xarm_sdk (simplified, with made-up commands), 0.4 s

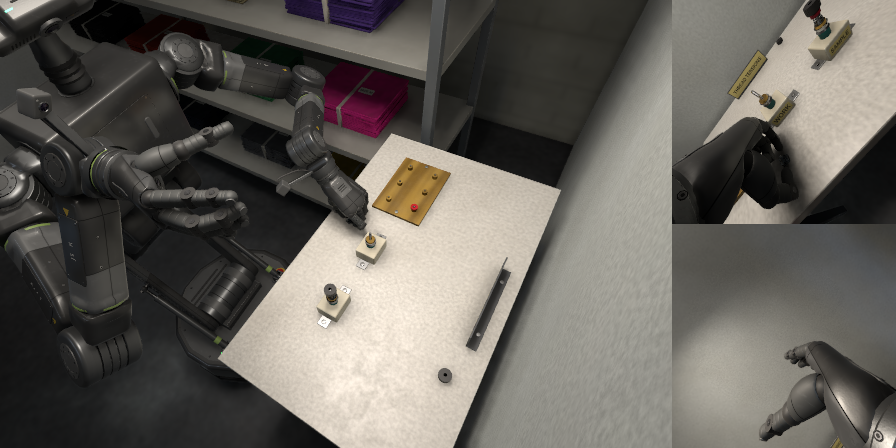R 523 -115 1365, 73 68 11, 68 -74 4, 96, tips 15 -12 123, 21 106 124, 4 106 125, -13 107 122, -28 104 102. L 472 177 861, 4 12 -99, -96 28 -1, 16, tips 17 -25 106, 17 -68 108, 7 -44 74, -10 -41 66, -21 -39 60. Base. Camera 798 -297 1652, -36 46 -81, 86 49 -11
right.set_servo_cartesian([522.7, -114.9, 1364.8, 21.4, -83.5, -158.7])
right.set_gripper_position(850)
right.move_thumb(14.9, -12.0, 123.1)
right.move_index(21.1, 105.6, 124.2)
right.move_middle(3.9, 106.3, 125.3)
right.move_ring(-12.6, 106.7, 121.6)
right.move_little(-28.2, 104.4, 102.2)
left.set_servo_cartesian([472.3, 177.0, 861.3, -179.6, 7.1, -106.1])
left.set_gripper_position(142)
left.move_thumb(17.0, -25.1, 106.0)
left.move_index(17.0, -68.4, 108.0)
left.move_middle(6.6, -43.8, 74.0)
left.move_ring(-9.6, -40.5, 66.2)
left.move_little(-21.2, -39.0, 59.6)
base.move(0.0, 0.0, 0.0)

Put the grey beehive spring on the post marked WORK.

right.set_servo_cartesian([522.7, -114.9, 1364.8, 21.6, -83.6, -158.9])
left.set_servo_cartesian([471.9, 179.4, 860.9, -179.9, 25.1, -106.4])
left.move_thumb(17.2, -25.0, 106.3)
left.move_index(16.6, -68.5, 108.0)
left.move_middle(6.6, -43.8, 74.1)
left.move_ring(-9.7, -41.0, 65.5)
left.move_little(-21.0, -39.0, 59.7)
base.move(0.1, 0.1, 0.0)
